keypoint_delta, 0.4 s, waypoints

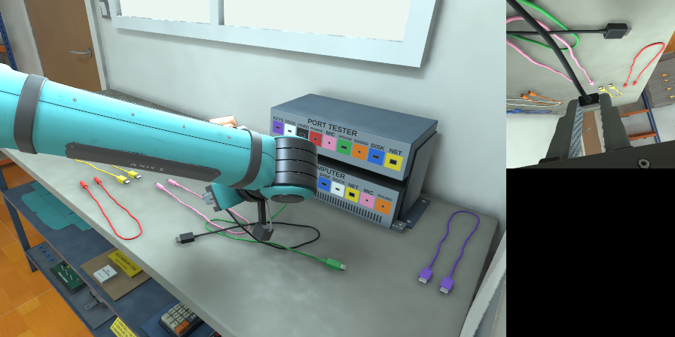R -69 357 565, -55 58 59, -73 -1 -68, 20. Base. Camera 465, 1 46 89, 100 -1 0

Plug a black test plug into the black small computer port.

R497465566597518512615519560
